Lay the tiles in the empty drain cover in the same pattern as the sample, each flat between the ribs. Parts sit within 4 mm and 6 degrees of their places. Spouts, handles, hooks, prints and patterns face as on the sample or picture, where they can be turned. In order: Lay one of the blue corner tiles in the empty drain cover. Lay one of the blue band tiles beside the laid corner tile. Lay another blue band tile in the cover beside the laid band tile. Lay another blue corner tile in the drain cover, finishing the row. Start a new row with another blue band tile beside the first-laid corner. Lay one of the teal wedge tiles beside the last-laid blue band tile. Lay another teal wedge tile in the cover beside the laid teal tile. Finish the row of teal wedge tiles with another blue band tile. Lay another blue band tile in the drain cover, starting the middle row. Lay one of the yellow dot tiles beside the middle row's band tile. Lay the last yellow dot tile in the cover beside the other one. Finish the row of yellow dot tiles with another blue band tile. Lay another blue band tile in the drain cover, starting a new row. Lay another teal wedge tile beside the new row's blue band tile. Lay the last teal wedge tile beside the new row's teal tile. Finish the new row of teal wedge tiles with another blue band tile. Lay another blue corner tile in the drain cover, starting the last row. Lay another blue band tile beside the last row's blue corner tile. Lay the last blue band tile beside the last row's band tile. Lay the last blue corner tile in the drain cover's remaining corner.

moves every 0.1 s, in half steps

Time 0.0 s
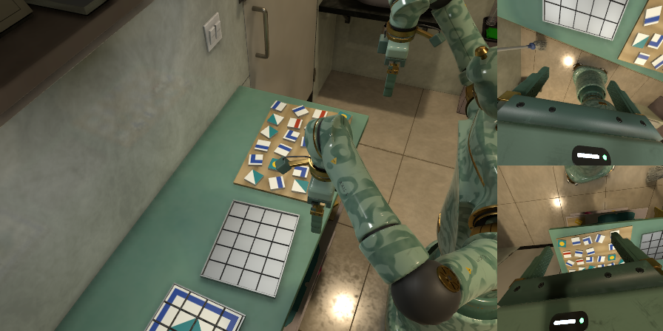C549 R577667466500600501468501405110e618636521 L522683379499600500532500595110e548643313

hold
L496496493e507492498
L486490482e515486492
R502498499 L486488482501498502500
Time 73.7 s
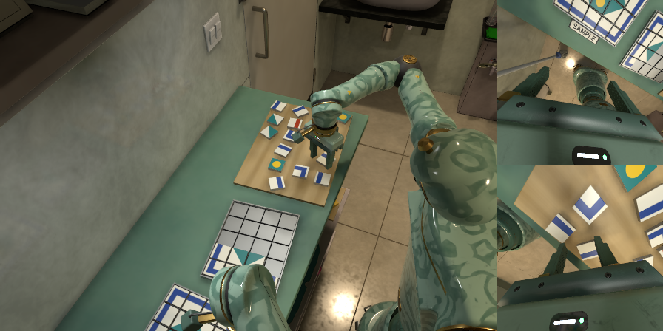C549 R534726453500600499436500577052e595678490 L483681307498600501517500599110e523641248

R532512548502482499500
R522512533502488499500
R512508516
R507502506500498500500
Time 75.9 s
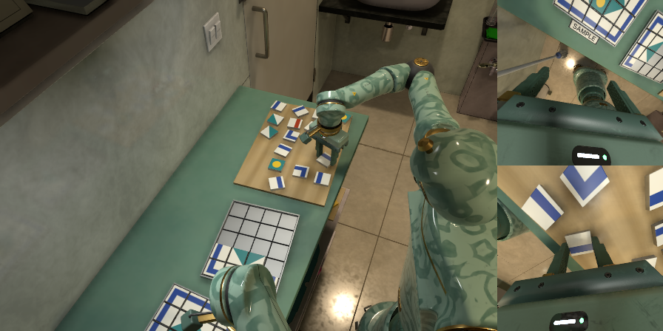C549 R538733459501600500431501572043e604681490 L483681307498600501517500599110e523641248

hold
R500486500
R499474498500502500500
R491470481501508498500
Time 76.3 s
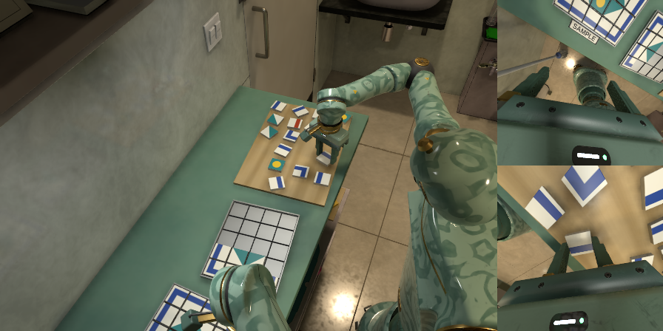C549 R538730459500600500431500572043e604681490 L483681307498600501517500599110e523641248

R478470459501516498500
R466474435500522500500
R459480418500528500500
R455488408500532500500e395474489
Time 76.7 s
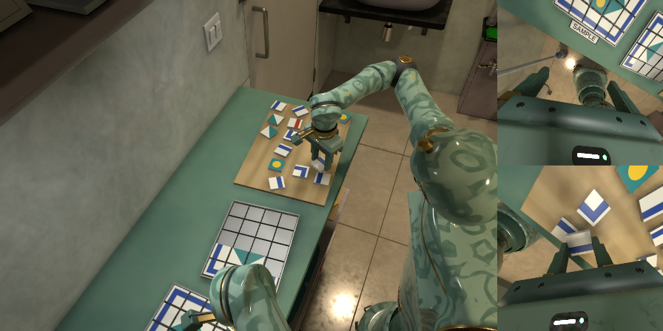C549 R531725446501600501443500582043e589677490 L483681307498600500517500599110e523641248

R452494405499534502500e391476480
R450496405499534502500
R450498403498534501500
R451500401498536499500
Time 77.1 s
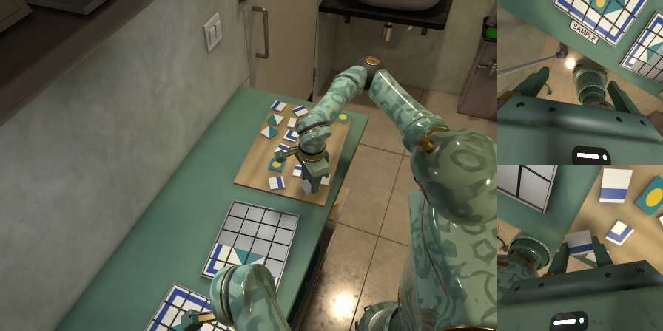C549 R521724425501600501466499594043e564673483 L483681307498600500517500599110e523641248

R450498403498536499500
R448498402499534502500
R448500402499534502500
R450502405499534502500
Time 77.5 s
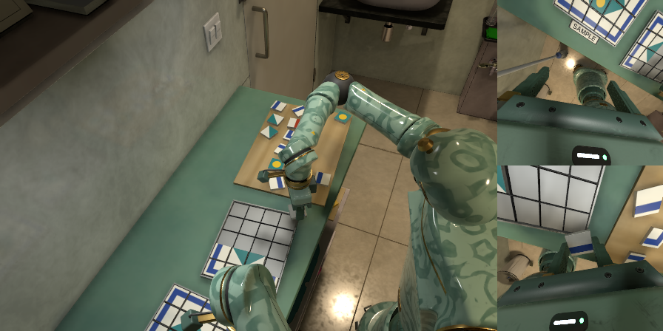C549 R512724406501600501489499599043e542674469 L483681307498600500517500599110e523641248

R450506405499536502500
R450508405499534502500
R449512407499532502500
R455514415499530502500
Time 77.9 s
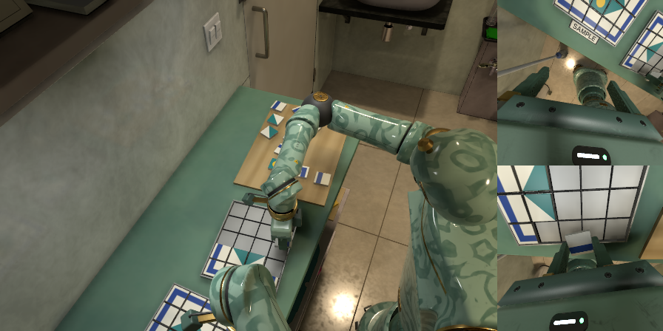C549 R500726383501600501518499598043e527676450 L483681307498600500517500599110e523641248

R463514432499526502500
R474514453499518502500
R482512468499512502500
R490506483499506502500
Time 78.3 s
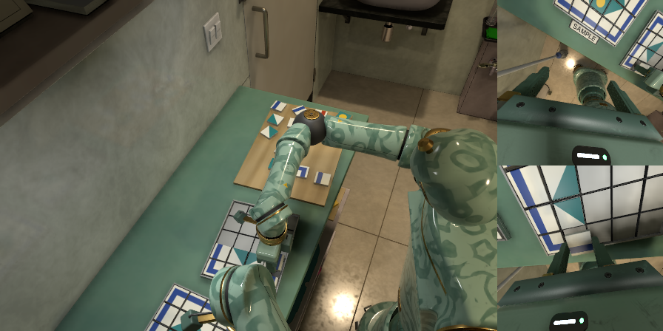C549 R494729371501600500532499595043e522678438 L483681307498600501517500599110e523641248

R495502495
hold
hold
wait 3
R502506499500502500500
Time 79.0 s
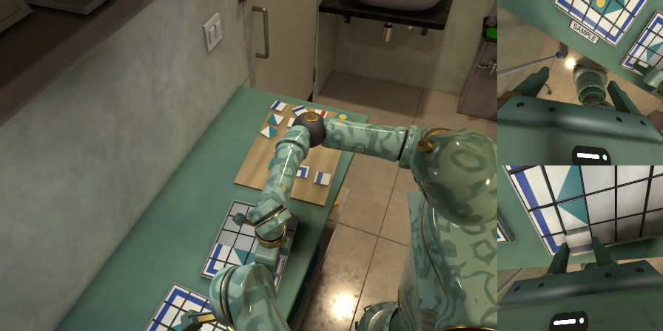C549 R493729370500600500533500595043e522679438 L483681307498600501517500599110e523641248

R502512499
R502512499498500501500
R502508501
R502506501500500500500
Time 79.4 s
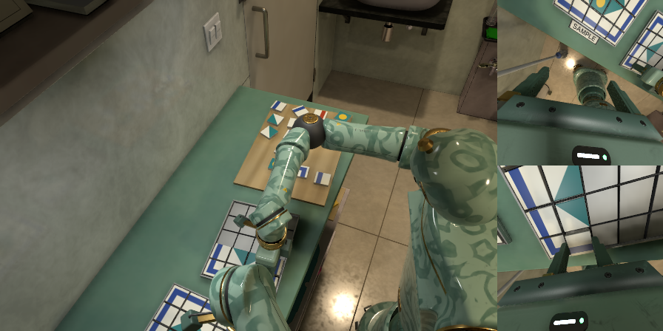C549 R494732370500600499533501594043e522681438 L483681307498600501517500599110e523641248

R500506500500500500510
R500502500500500500509
hold
hold
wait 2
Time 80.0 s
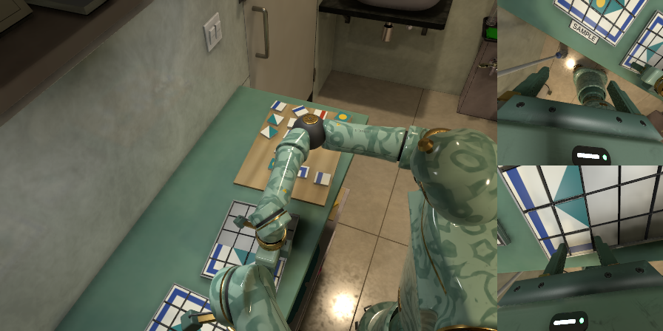C549 R494733370500600499533501594052e522681438 L483681307498600501517500599110e523641248

R502490501
R503482505
R503474526500494500500
R506472552500488500500
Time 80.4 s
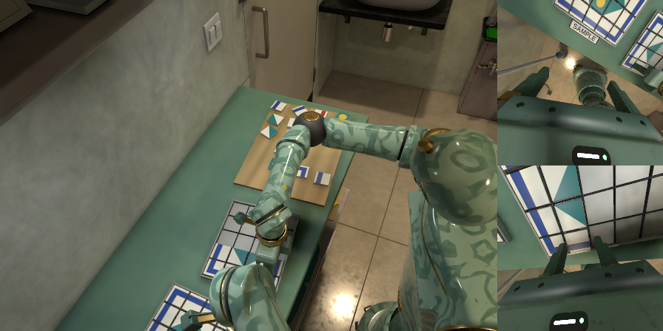C549 R494729373500600499531501595052e523679440 L483681307498600501517500599110e523641248

R508474577500480500500
R511478594500476500500
R510482605500474500500
R510488605500474500500
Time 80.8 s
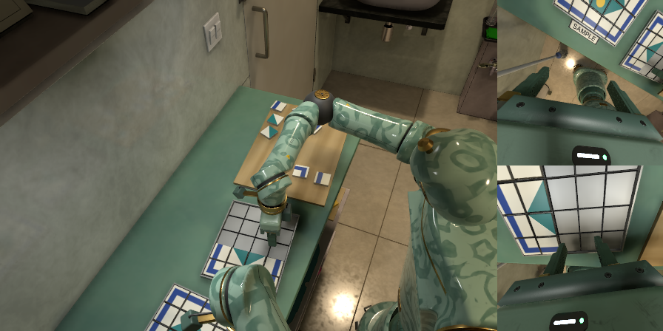C549 R495725392500600499515501599052e531675456 L483681307498600501517500599110e523641248

R511494603502474499500
R510498605502474499500
R510498607500474500500
R512498605500474500500
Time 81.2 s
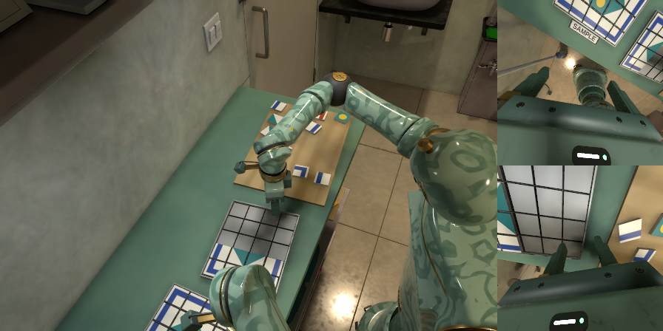C549 R497724415500600499495501600052e545673471 L483681307498600501517500599110e523641248

R511498603502474501500
R510498605502474501500
R510498605500474500500
R510498605501474498500
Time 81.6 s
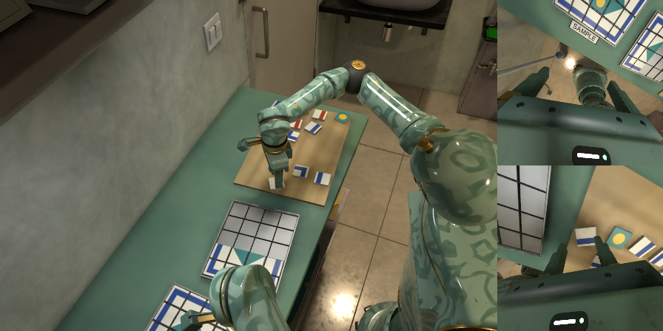C549 R499724438500600499476501597052e559672480 L483681307498600501517500599110e523641248

R510498605502474501500
R510498605502474501500
R510498605502474501500
R510500605502474501500
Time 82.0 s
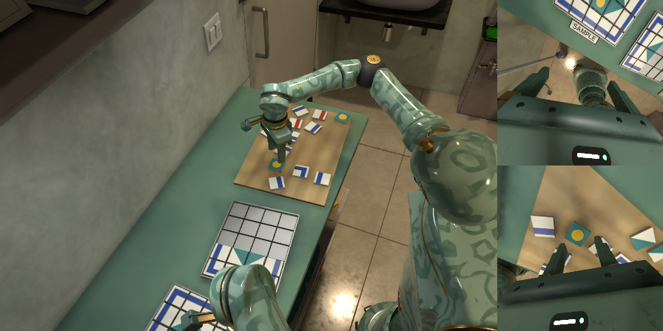C549 R500723461500600499457501590052e569672485 L483681307498600501517500599110e523641248

R511500603502474501500
R510498605502472499500
R510498605502472499500
R510498605502474501500
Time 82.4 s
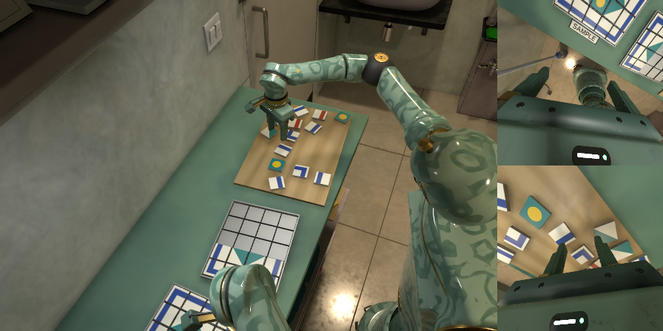C549 R502723484501600499440501580052e575672487 L483681307498600501517500599110e523641248

R510502607502474501500
R508504604502474501500
R509508602502474501500
R509512602502474501500
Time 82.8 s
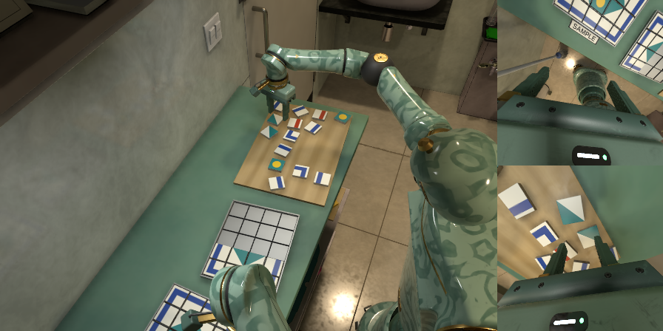C549 R503724504500600499427501569052e574672487 L483681307498600501517500599110e523641248

R508514591502476501500
R506512574502480501500
R504512553502486499500
R502510536502490499500
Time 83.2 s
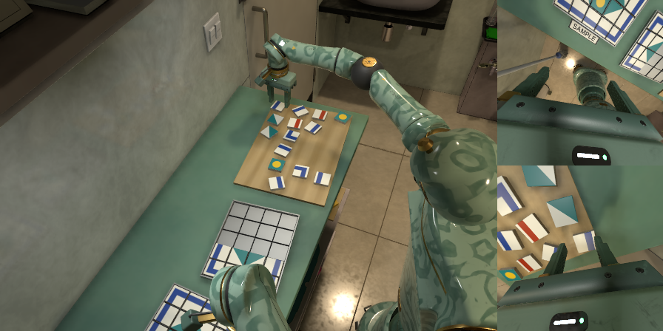C549 R505728523500600499417501555052e566674484 L483681307498600501517500599110e523641248

R499506518
R498502506
hold
R500498500
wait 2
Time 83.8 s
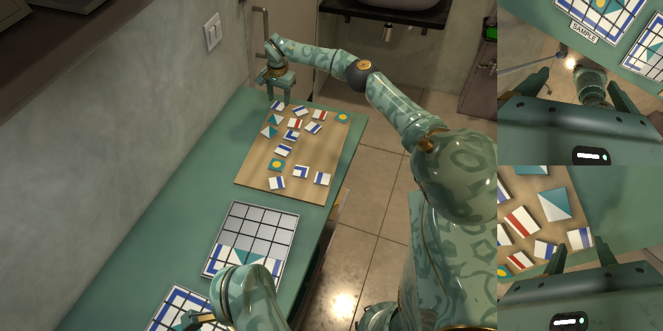C549 R505729526500600500416500554052e563674483 L483681307498600501517500599110e523641248

hold
R501508498499498502500
R499516498
R500516500
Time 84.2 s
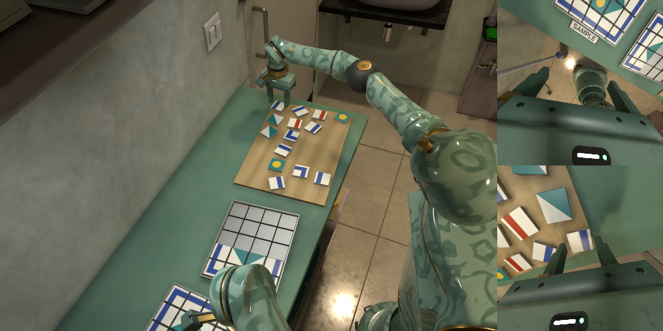C549 R504731525500600500415500553052e564675483 L483681307498600501517500599110e523641248

R500514500
R500508500
R500504500
hold
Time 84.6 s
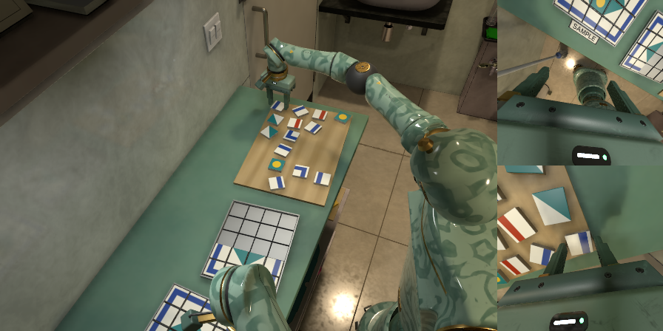C549 R504733526500600500415500553052e563676483 L483681307498600501517500599110e523641248

hold
R501498498500500500487
hold
R502500501
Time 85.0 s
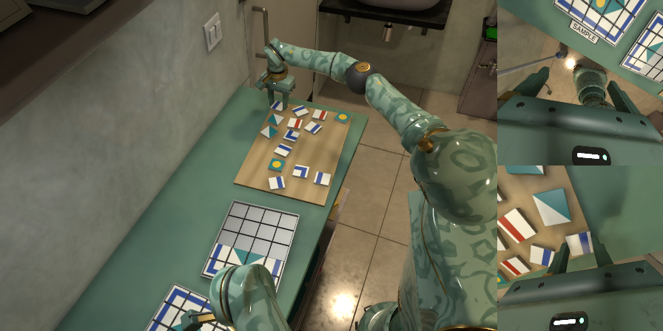C549 R504733525500600500415500553043e563676483 L483681307498600501517500599110e523641248

hold
hold
R500500500500500500496
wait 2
R502486499
R501474496
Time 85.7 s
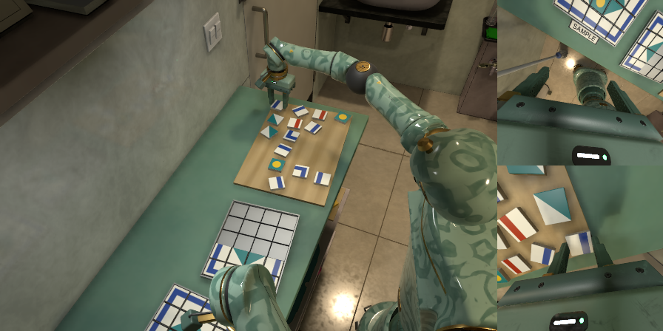C549 R504731525500600500415500553043e564676483 L483681308498600501517500599110e523641248

R494468478
R486470453500498500500
R477476427500496500500
R469482410498496501500
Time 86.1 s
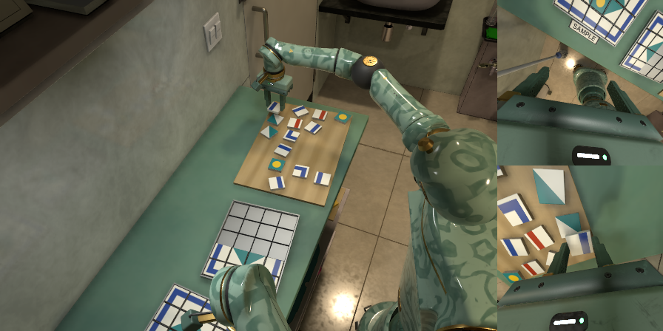C549 R500725514500600500414500551043e567673484 L483681307498600501517500599110e523641248

R466486399498496501500
R467490395498494499500
R466496393498494499500e490488493
R466498391498494499500
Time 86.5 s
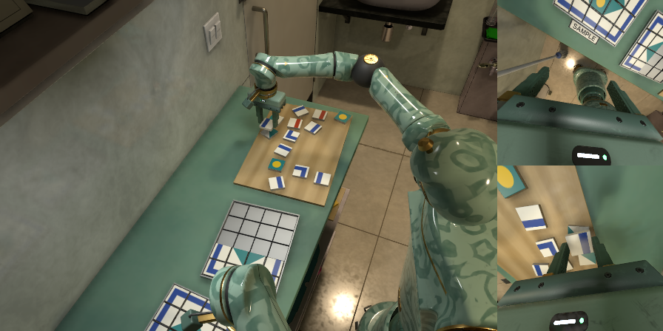C549 R493724491500600500412500548043e567671484 L483681307498600501517500599110e523641248

R466498391
R466498393500496500500
R464498392499494502500
R464498392498494501500
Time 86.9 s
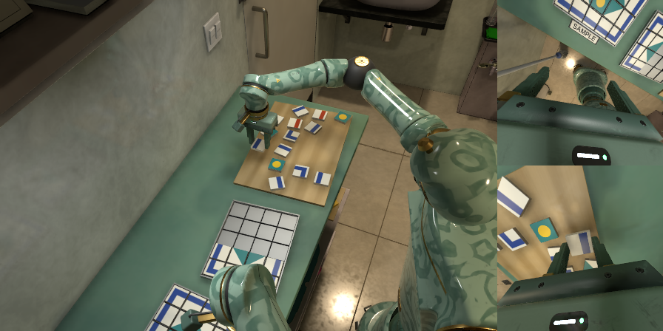C549 R486724468500600500410500545043e560669481 L483681307498600501517500599110e523641248

R465498395498494499500
R467498395
R466498393500496500500
R466498393499494502500
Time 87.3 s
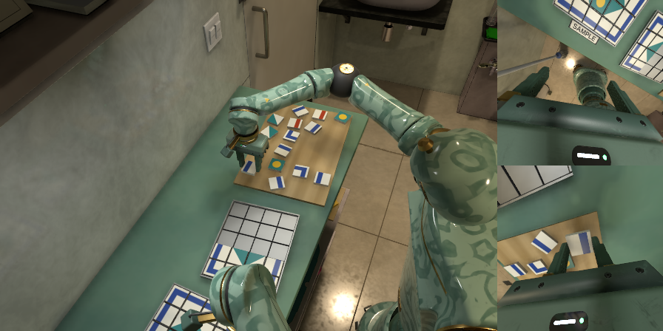C549 R479724444500600500409500541043e548669473 L483681307498600501517500599110e523641248

R467498395499494502500
R467498395498494501500
R467502395498494499500
R465504395500496500500
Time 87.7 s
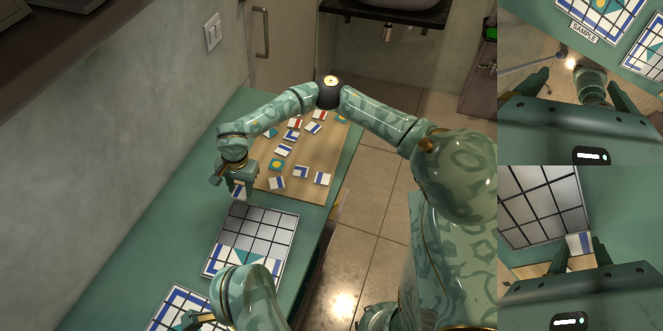C549 R473724424500600499407501538043e536669461 L483681307498600500517500599110e523641248

R466508393499496502500
R467510397499494502500
R471512411
R475514425499496502500
